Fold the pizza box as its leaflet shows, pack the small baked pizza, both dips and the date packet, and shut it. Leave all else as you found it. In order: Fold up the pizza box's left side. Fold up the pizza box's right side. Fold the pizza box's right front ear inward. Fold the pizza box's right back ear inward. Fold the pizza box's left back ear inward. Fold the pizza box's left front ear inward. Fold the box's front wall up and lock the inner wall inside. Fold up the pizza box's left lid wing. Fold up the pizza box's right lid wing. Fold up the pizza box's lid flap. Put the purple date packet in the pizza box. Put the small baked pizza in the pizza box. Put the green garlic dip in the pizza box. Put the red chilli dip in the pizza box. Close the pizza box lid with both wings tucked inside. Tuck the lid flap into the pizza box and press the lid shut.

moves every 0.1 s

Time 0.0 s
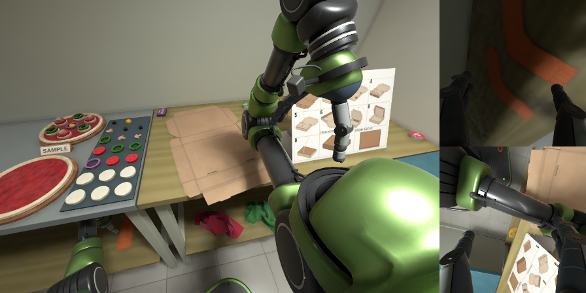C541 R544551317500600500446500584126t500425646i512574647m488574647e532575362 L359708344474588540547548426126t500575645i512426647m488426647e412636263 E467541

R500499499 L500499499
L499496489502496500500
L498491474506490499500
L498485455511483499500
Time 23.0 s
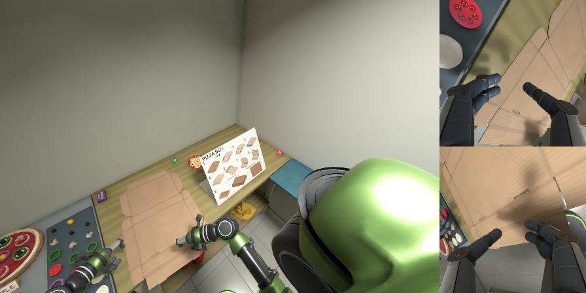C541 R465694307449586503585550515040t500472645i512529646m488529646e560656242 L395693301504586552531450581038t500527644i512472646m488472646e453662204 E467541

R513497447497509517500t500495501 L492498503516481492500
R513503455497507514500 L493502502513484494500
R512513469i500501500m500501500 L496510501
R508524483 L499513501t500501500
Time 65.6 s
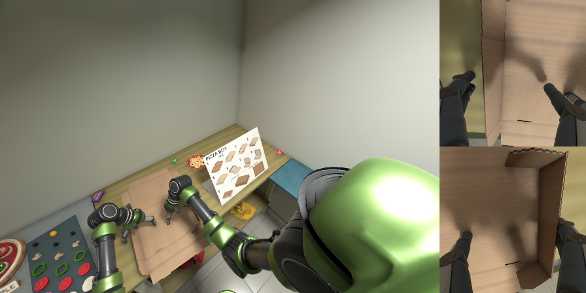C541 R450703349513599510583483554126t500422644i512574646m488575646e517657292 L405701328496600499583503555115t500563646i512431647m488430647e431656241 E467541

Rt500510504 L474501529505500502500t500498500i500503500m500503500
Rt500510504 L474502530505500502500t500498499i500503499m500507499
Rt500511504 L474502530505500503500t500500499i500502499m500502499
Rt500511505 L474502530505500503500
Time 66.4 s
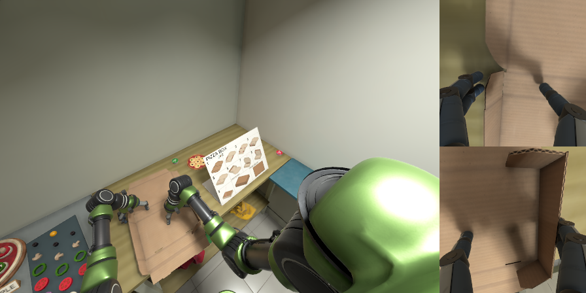C541 R450703348513599510583484554126t500423645i512574646m488574646e517657291 L392703349492599509583502555096t500556646i512443647m488444647e421645257 E467541

L520502530t500505499
Rt500513505 L525499524
Rt500514505 L530496517
Ri500497501 L534493505
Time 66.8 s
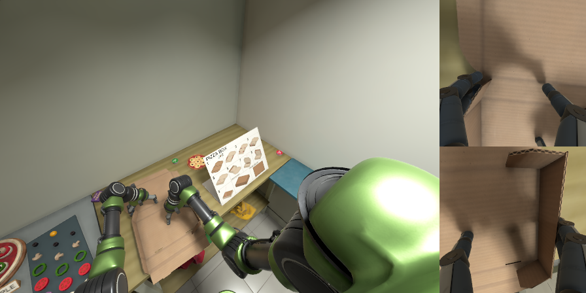C541 R450703348513599510583484554126t500423645i512574646m488575647e517657291 L401702357491599509583502555101t500559645i512442647m488441646e423642263 E467541

Rt500514505 L536490489
Rt500514505m500495501 L533492474
Ri500498501 L525498461m500502500
Rt500515505m500496501 L514504457
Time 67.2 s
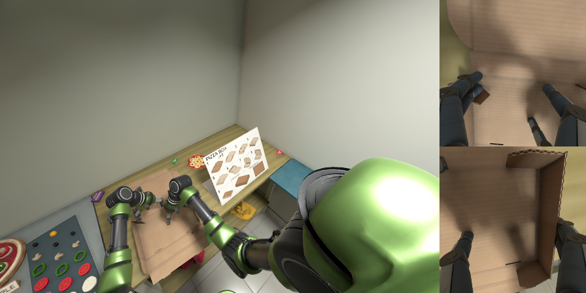C541 R450703348513599510583484554126t500424645i512573647m488572647e517657291 L411700348491599509583502555100t500559645i512442647m488442646e430649254 E467541

Ri500499501 L501510459
Rm500498501 L495510469
Ri500499501m500499501 L495507483m500500501
Rt500516506 L501493493
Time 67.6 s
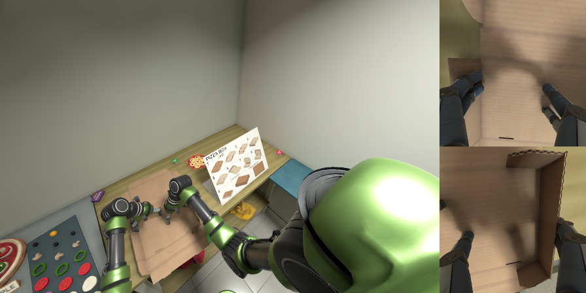C541 R450703349513599510583484554126t500424645i512574647m488573647e517657292 L411702339492599509583502555099t500559645i512442647m488444647e432654245 E467541

L510473499
L513462490
Rm500498501 L510464472m500499499
Rm500499501 L503478448
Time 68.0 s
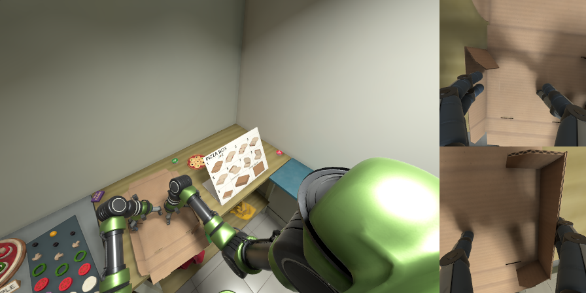C541 R450703348512599510582484554126t500424645i512574647m488573647e517657291 L414691333491599510583502555100t500559645i512442647m488443647e434656242 E467541

L498494429
Rt500517506 L501507420m500499500
L513515421
L526523429496500498500
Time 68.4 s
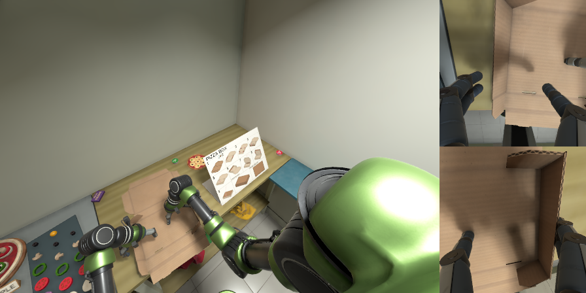C541 R450703349512599510583484554126t500424645i512574647m488574647e517657292 L416693307492599510583502555100t500559645i512442647m488442647e441661221 E467541

Rm500498500 L534532440491500494500
Ri500498500 L537532458489500493500
Rm500498500 L539524479
Rt500517506 L539513497
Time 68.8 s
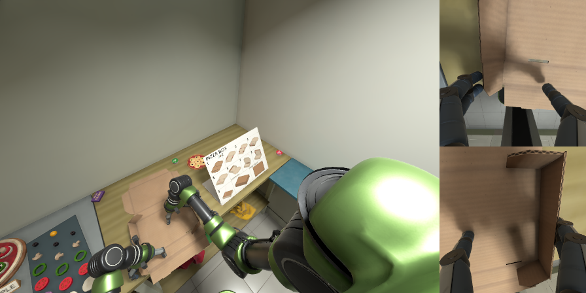C541 R450703349512599510583484554126t500424645i512573647m488573647e517657292 L429702294498600500583502555100t500559645i512442647m488442647e448662207 E467541

L537505507498500499500
L532499514
Ri500501500 L527496521
Rt500517505m500500501 L517493530
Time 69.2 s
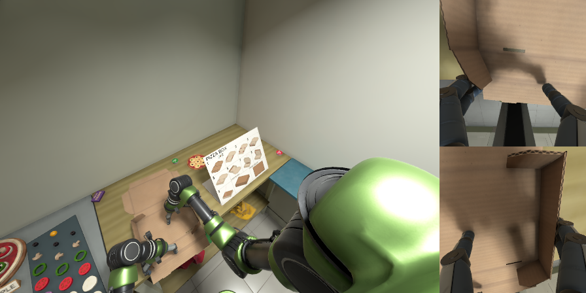C541 R450703349512599510583484554126t500425646i512574647m488573647e517657292 L440702299498600499583503555101t500559645i512441646m488442647e447662207 E467541

Rm500501500 L504490538
L489491541
Rm500499500 L475497539i500502500
L472501530
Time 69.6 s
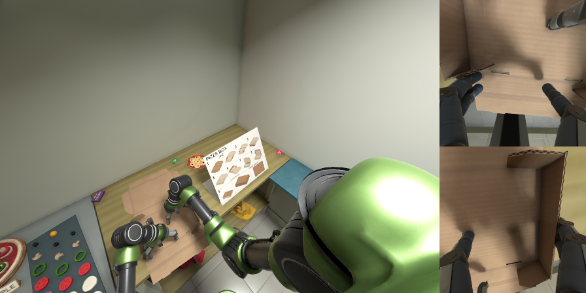C541 R450703348512599510583484554126t500425645i512574646m488574646e517657292 L436700312498600499583502555101t500559645i512442646m488442647e444662220 E467541

L480502517i500502501
L492493506502502505500
L502476500505505513500
Rt500517506 L510467490508509519500
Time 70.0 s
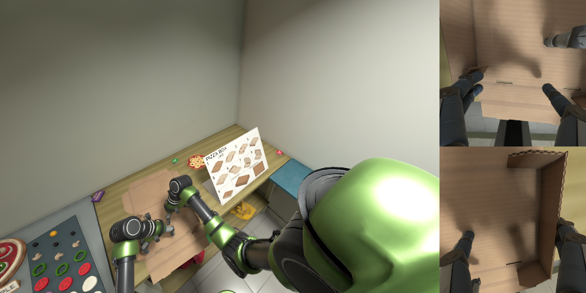C541 R450703348512599510583485554126t500425645i512575646m488574646e517657292 L433696314490599502585507553100t500559645i512444647m488442647e443661223 E467541

L516468476511513520500
L516482462512516516500i500499499
Ri500499501m500499501 L512499456511518511500i500499499
L507512454510520507500
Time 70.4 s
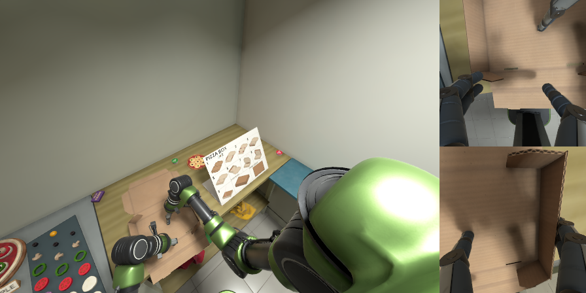C541 R450703349512599510583484554126t500424645i512575646m488575646e517657292 L437691302474595519591517538100t500559645i512443647m488442647e446662207 E467541

Rt500518506i500498501 L504519455509521505500i500499500
Rm500498501 L504522455508522504500
Rt500518506i500497500 L504522455508522504500
L504518463506518504500
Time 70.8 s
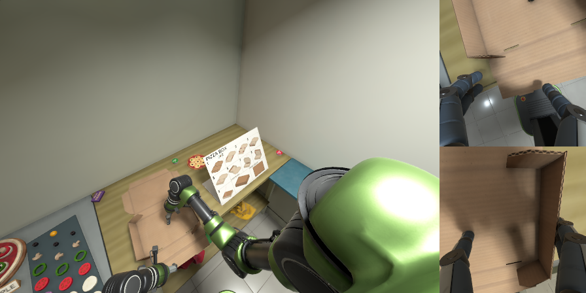C541 R450703349512599510583484554126t500425645i512573647m488575647e517657292 L439698287476591535597519515101t500559645i512442647m488442647e451659185 E467541

Rm500498500 L502511478
L501505492502504501500
Rm500498500
hold
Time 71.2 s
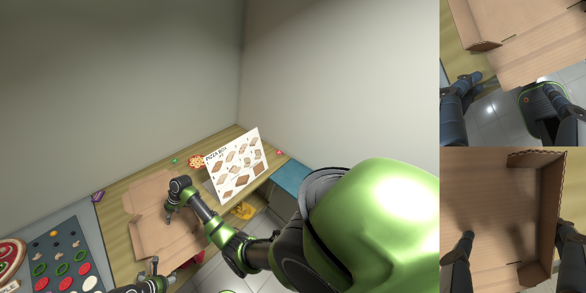C541 R450703349512599510583485554126t500425645i512573646m488573646e517657292 L439699284477589539597521510101t500559645i512442647m488442647e454656177 E467541

Ri500500501
hold
Ri500501501
L499501501
Ri500499500m500500501 L499502502
hold
Ri500498500
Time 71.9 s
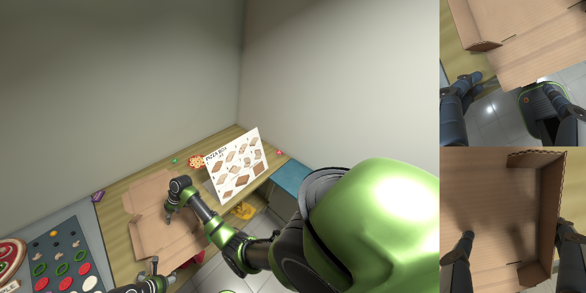C541 R450703349512599510583484554126t500425645i512574647m488575647e517657292 L439700284477589539597521510101t500559645i512442647m488442647e454656177 E467541

hold
Ri500499500
hold
L499501501
L498513500
L497527498
Rm500498501 L492527502
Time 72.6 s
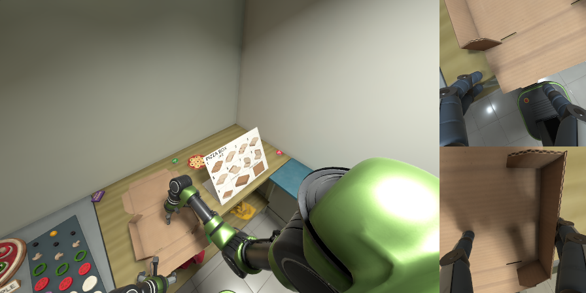C541 R450703349512599510583484554126t500425645i512573646m488575647e517657292 L438703284477589539597521510101t500559645i512442647m488442647e454656177 E467541

L486515507500501498500
Rm500497501 L474500507500502493500
Rm500497500 L464490502500504488500
Ri500501500 L460487502501505486500
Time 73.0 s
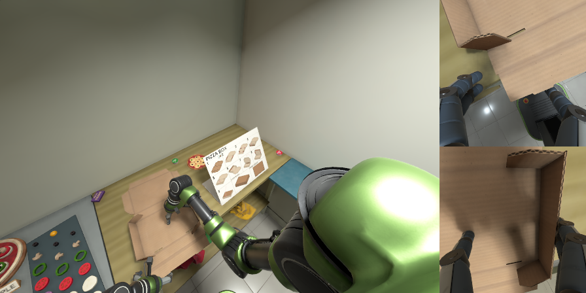C541 R450703349512599510583484554126t500425645i512574646m488574647e517657292 L432706285484591539599514507104t500563644i512442647m488442647e458658184 E467541

L461486508501507486500t500495501
L468488518501508487500
Rt500519506i500499501 L475490528500508489500t500491502
Ri500498501m500498501 L488492534499507490500t500490503
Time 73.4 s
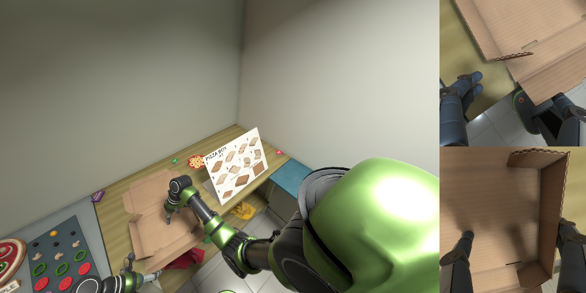C541 R450703349512599510583484553126t500424645i512577646m488575646e517657292 L422702289503591541600498497106t500564644i512442647m488442647e454661199 E467541

Ri500496502 L500492537499505490500t500490503
Rm500496502 L509490534498502489500t500491502
Ri500494502 L511487531497497487500
Rt500519506m500496502 L509486526495491485500
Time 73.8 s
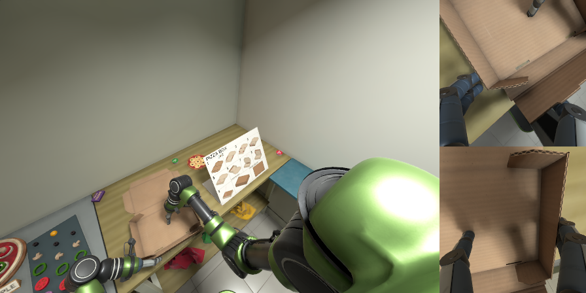C541 R450703349512599510583484554126t500425646i512575646m488574646e517657292 L423699299516591539599485493097t500555646i512441647m488442647e447662210 E467541

Ri500495502 L504485522492485483500t500499500
Rm500497502 L501486519490480483500t500501500
L500488518489477485500t500502500i500502500
Rt500518506i500497501 L500493518488475490500t500503499
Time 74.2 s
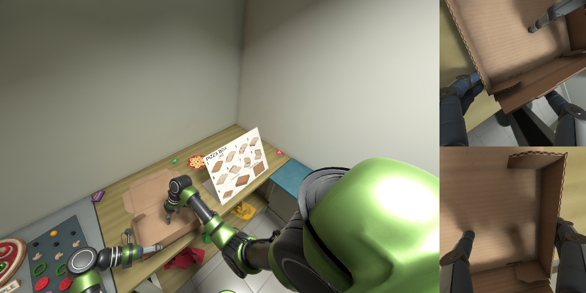C541 R450703349512599510583484554126t500425646i512573647m488574647e517657292 L424694305526591533593468515097t500554647i512440646m488442647e443662215 E467541

L501497518488476495500t500504499i500503500
L501499515490482499500t500504499i500504501
Ri500499501 L502500510494489500500t500504500
Rm500498501 Lt500503500i500505501
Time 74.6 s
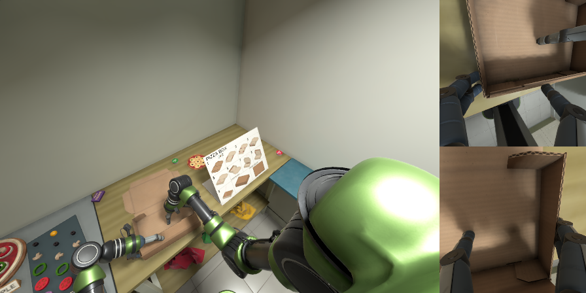C541 R450703349513599510583484554126t500425646i512573647m488573647e517657292 L424693309523593528586467539100t500558646i512440646m488442647e442662216 E467541

Ri500499500
Rt500517505m500498500 Lt500502500i500505501
hold
Ri500499500 L501502505498497502500i500506501m500501500
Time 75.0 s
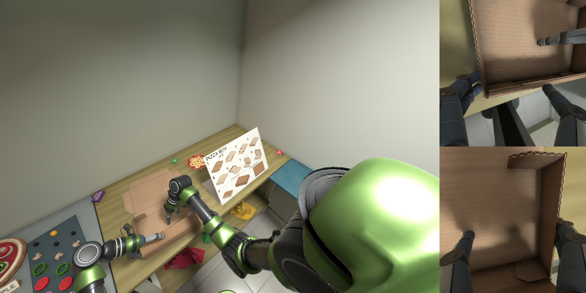C541 R450703349512599510583484554126t500426646i512573647m488573647e517657292 L424693309523593528585467540102t500560646i512441647m488441647e443662216 E467541

L501505508493491504500
R507517500i500500501 L501509511487486507500t500503499i500504500m500498500
R506517502 L500512513483485509500m500498500
R504517504 L500514512482487510500i500502501
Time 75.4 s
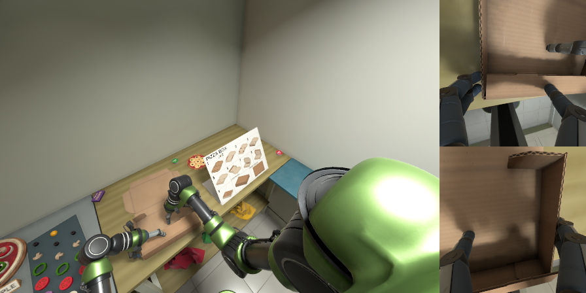C541 R450703349512599510583484554126t500425645i512574647m488573647e517657293 L424696312513598517581480555105t500563645i512443646m488440647e442662218 E467541

R503517506i500499500m500499500 L499515509481491511500i500501501
R502517507t500516506m500500501 L499516506481494510500i500500501
L498517503481499509500t500497502i500499500
R502517506i500499500 L499518501481502507500t500495502i500498499
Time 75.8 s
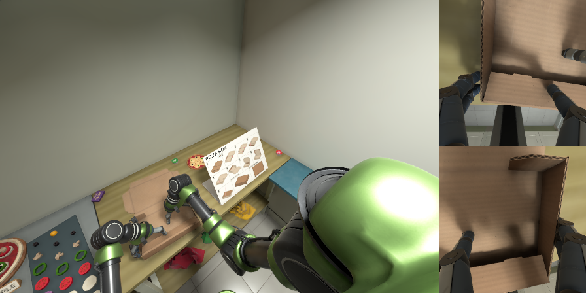C541 R449703350512599509581484556126t500424645i512574647m488574647e515656294 L422699313503600498580498561109t500567644i512442647m488440647e439661225 E467541

Rm500500499 L499517499482505506500t500493503
Ri500501500 L500516498484507505500t500491503i500498500
Ri500501500 L500515498487509506500t500491502
R503512503t500518506m500501500 L500514499490508506500i500499500
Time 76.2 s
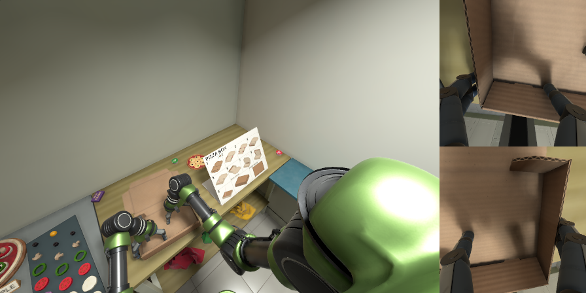C541 R449703350512599509581485557126t500424645i512575646m488573646e515656294 L422704312497598482583512554105t500561646i512440647m488440647e438659232 E467541

R503502500 L500510500493506505500t500494501
R506489495506505493500i500498501
R515471488505507499500
R523458475505508508500
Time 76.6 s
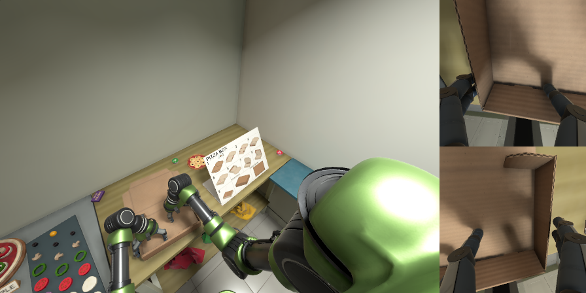C541 R453698347514598512583482552117t500440651i512574647m488574647e518657290 L423703311496598480586513550104t500561645i512440647m488440647e438659233 E467541

R529455456506507515500t500492497
R531466439509505518500t500485495
R529483427512503518500t500486495
R521500425514501516500t500492497
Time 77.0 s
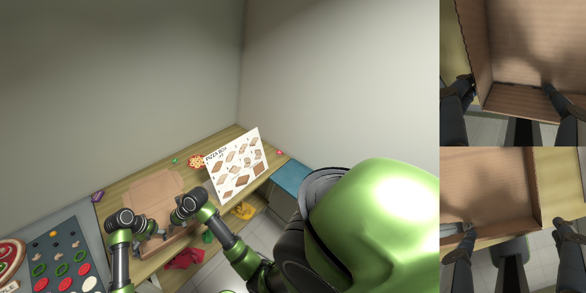C541 R461688327495597522589494546126t500428647i512574647m488574647e536662272 L423703311496598480586513550104t500561645i512440647m488440647e438659233 E467541

R506518434514499512500t500496498
R490530451512498508500t500498499
R478537473507498505500
R473534492 L501508496
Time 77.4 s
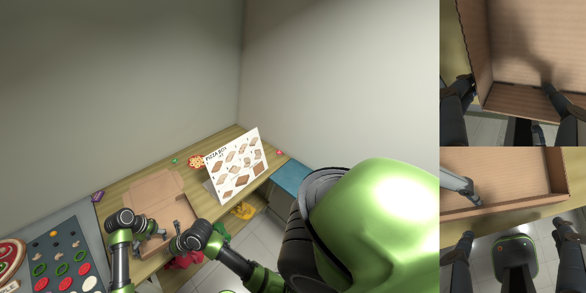C541 R458697312486593534588496547126t500425645i512574647m488574647e555660260 L422703312496598480585514550104t500561645i512440647m488440647e437659234 E467541

R475524508 L502507493498500503500
R480512515 L505505490498500502500
R487504515 L508504486
R492501510 L510503483
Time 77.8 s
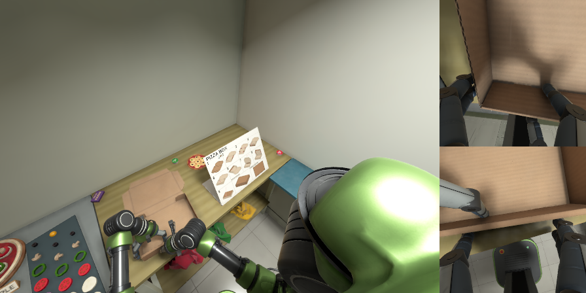C541 R452702315485593533588497548126t500425645i512574647m488574647e551661262 L424703309496598481585513551102t500559646i512440647m488440647e439659231 E467541

R494500509 L511503482t500497501
R495499508i500500499 L510505484
L509507487t500499501
R498499505 L507509490496503501500
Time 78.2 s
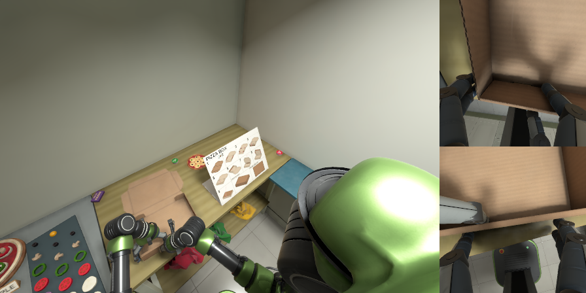C541 R451702316485593532587497549126t500424645i512574646m488574647e549662263 L425703308495598482583514554102t500559646i512440647m488440647e440660228 E467541

R502499499t500501501 L504509494495504501500
R509495493501503499500 L502510497495505502500t500501500
R520486490498505494500 L501510498
R530473495494506488500 L500510498t500502500
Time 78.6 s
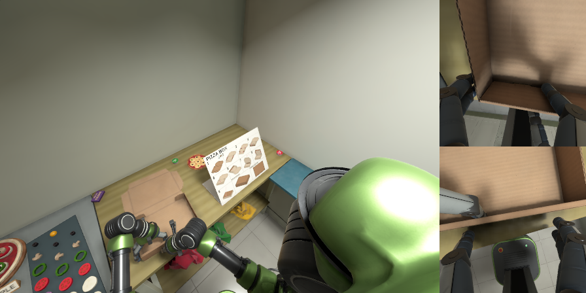C541 R455699314489594532588495546126t500425646i512574646m488574647e551661262 L425703308496598481584514552102t500559646i512440647m488440647e440660229 E467541

R536459513490505481500i500500501 Lt500502500
R537453534489502476500 Lt500502500
R534459553488496473500 Lt500503500
R528471557488493475500
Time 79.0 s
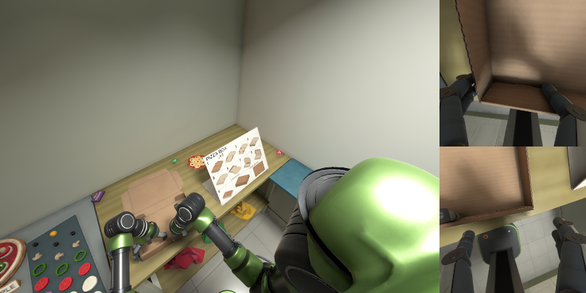C541 R467686325514597521585478548126t500425646i512574647m488574647e538662270 L424703308496598481585514551103t500559646i512440647m488440647e439660230 E467541

R517487542492494483500 Lt500503500
R508498523
R502502508499498496500 L503509497t500503500
hold
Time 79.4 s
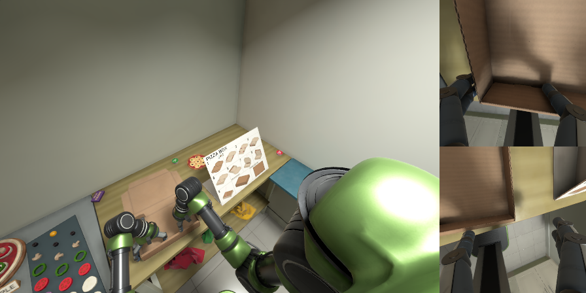C541 R470684333524596516580471553126t500425646i512574647m488574647e529661279 L424703308496598481585513550103t500560646i512440647m488440647e440660230 E467541

Lt500504499
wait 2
Lt500505500
hold
R500503500
R498509500
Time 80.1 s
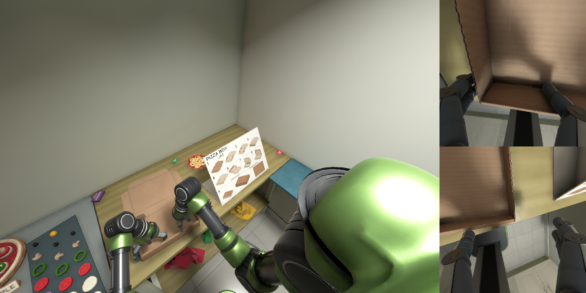C541 R470685333524596517580471553126t500425646i512574647m488574647e528661280 L425703308496598481585514551103t500560645i512440647m488440647e440660230 E467541

R497515501500501500500 Lt500506500
R500519503
R504519504
R507521504t500499499
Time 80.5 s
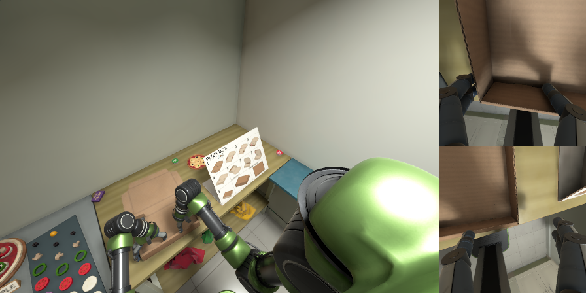C541 R469688334523596516580472553126t500425646i512574647m488574647e529661280 L424703309496598481585514551103t500560646i512440647m488440647e439660230 E467541

R508523504 Lt500506499
R506521503 Lt500507499
R504519502t500503502
Rt500505503 Lt500508498
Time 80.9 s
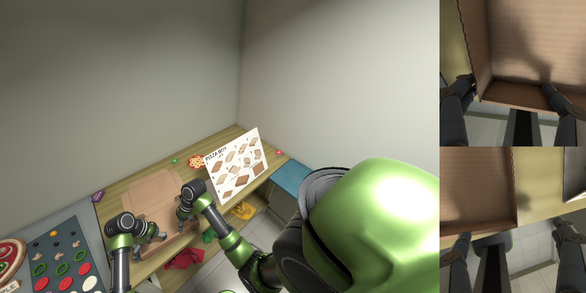C541 R470690336517598513582478554126t500420643i512574647m488574647e530662279 L424703309495598481585514551103t500560646i512440647m488440647e439660231 E467541

Rt500507503
Rt500508503
Rt500508503 Lt500508498
Rt500509504
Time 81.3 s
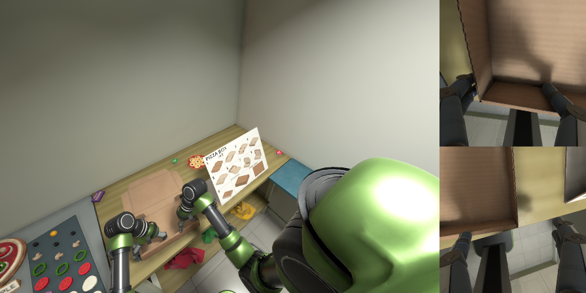C541 R470690336516598513582480554126t500421644i512574647m488574647e531662279 L424703309495598481585514551103t500560645i512440647m488440647e439660231 E467541

Rt500509504 Lt500508499
R498509498t500510504 L500506500497501501500t500508499
R493501495504501490500t500510505 L496501502498501500500
R489492492t500510505 L493494504502501500500t500508499
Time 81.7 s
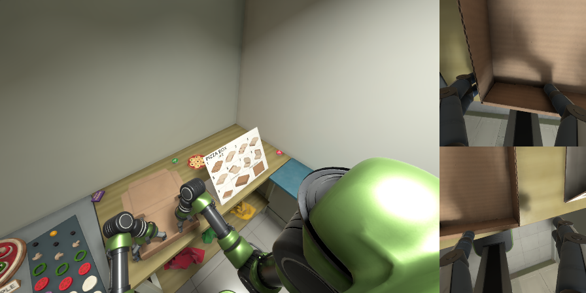C541 R469689334518597513581478554126t500427646i512574647m488574647e530661279 L423703309497598481585513551108t500565645i512440647m488440647e439660230 E467541

R488484491 L491485505507500501500
R494476492509501497500t500504501 L490469502512500503500t500499500
R504470493514501504500t500498499 L489456498516499504500t500496501i500502500m500502500
R508476492512500506500t500494497 L478459497518494502500t500487501i500511500m500511500
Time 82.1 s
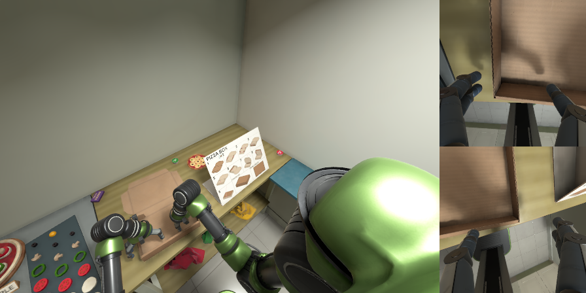C541 R469682331519596523582472550126t500431648i512574647m488574647e530661277 L420693309494600495584507553107t500565645i512441647m488441647e440660226 E467541

R506487491505499504500t500493497 L463472499518487496500t500486501i500512500m500512500
R500497489499498502500 L444486503519481490500t500488500i500512500m500512500
R496503488495497500500 L429492506522476486500t500488500i500512500m500512500
R495505486494497500500 L420493506524473485500t500488500i500512500m500512500
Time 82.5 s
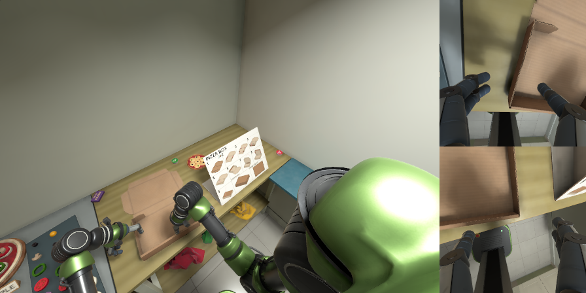C541 R468680328516596523581474553126t500425646i512574647m488574647e532662275 L401687311505598519570484570076t500549646i512456647m488456647e437661223 E467541

R496504485494497500500 L418492505525472485500t500488500i500512500m500512500
R497503483494497501500 L419491503525471485500t500488500i500511500m500511500
R498503483494496501500 L420491503525471485500t500489500i500505500m500505500
R498503485494497501500 L428493503523474486500t500495500i500504500m500504500
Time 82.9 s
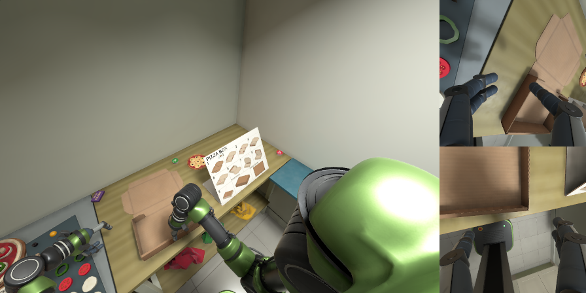C541 R467681322515598516579478557126t500425646i512574647m488574647e532662275 L373684314511587549538451579051t500535646i512467647m488467647e430660222 E467541

R498503488495497500500 L439495503520478488500t500499500i500501500m500501500
R498502493496499500500 L459498502513485492500t500497499i500504499m500504499
Lt500498500i500501500m500501500
Lt500496500i500502500m500503500
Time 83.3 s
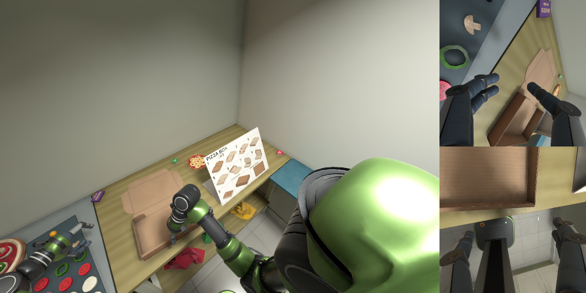C541 R466682320515598512578481559126t500425646i512574647m488574647e533662275 L360683315510578562520437575047t500533645i512469646m488469646e425659222 E467541

R502500499 Lt500499500i500500501m500499500
hold
Lm500499500
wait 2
L502499500i500500499
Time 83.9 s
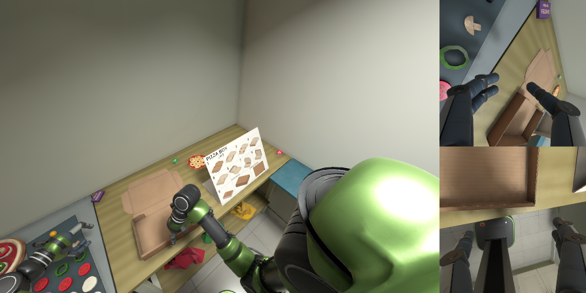C541 R466682320514598512578481559126t500425646i512574647m488574647e532662275 L360683315509578562520437575046t500532645i512469647m488469646e425659222 E467541

hold
hold
L502499499
hold
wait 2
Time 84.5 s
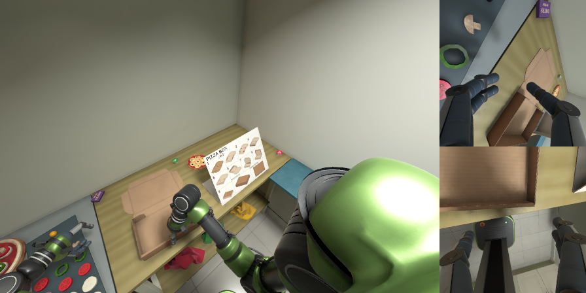C541 R466682320514598512578481559126t500425646i512574647m488574647e532662275 L360683315509578562520437575046t500532645i512469646m488469646e425659222 E467541

B501497498
B505487490
B511473479
B516462470
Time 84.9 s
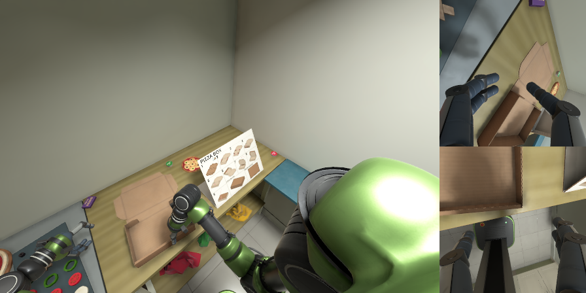C541 R467682322515598513578480559126t500425645i512574647m488574647e533662276 L361683317510577563520437575046t500532645i512469646m488469646e426659222 E467541

B516460469
B513466474
B508481486
hold
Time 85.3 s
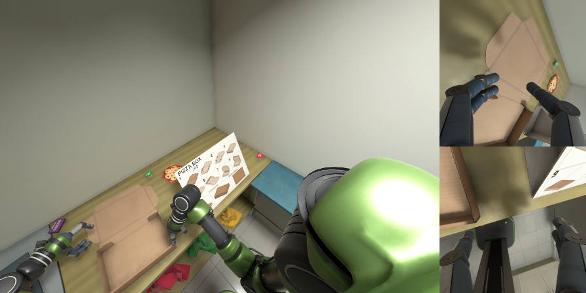C542 R465683318514598511578482560126t500425645i512574647m488574647e529661270 L359683312508578562521438576046t500532645i512469646m488469646e422658217 E467541

hold
hold
hold
hold
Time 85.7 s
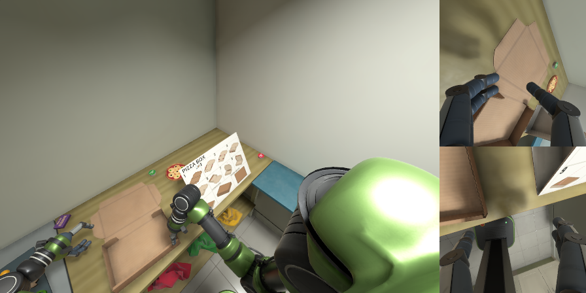C541 R467682321515598513578481559126t500425645i512574647m488574647e534662276 L361683316509577563520437575046t500532645i512469646m488469646e427659224 E467541

hold
hold
hold
L499499497501500500500
